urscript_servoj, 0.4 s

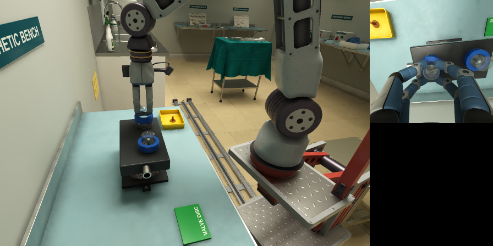R joints 29 11 114 -1 55 -103, 693 -224 193, 0 -1 -100, 27 96 -1, 13, tips 19 -14 146, 18 15 146, -18 14 146, -18 -14 146. Torso joints 361. Base. Camera 851 347 490, -41 -76 -51, -89 45 6
servoj([0.5117, 0.1964, 1.9896, -0.0101, 0.9524, -1.7997])
rq_move(228)
set_thumb([0.019, -0.014, 0.146])
set_index([0.018, 0.015, 0.146])
set_middle([-0.018, 0.014, 0.146])
set_ring([-0.018, -0.014, 0.146])
set_torso([0.361])
set_base([0.000, 0.000, 0.0000])

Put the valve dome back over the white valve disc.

servoj([0.5117, 0.2123, 2.0080, -0.0106, 0.9183, -1.7995])
rq_move(254)
set_thumb([0.018, -0.003, 0.140])
set_index([0.018, -0.003, 0.138])
set_middle([-0.018, -0.002, 0.139])
set_ring([-0.018, 0.005, 0.138])
set_base([0.000, 0.000, 0.0001])
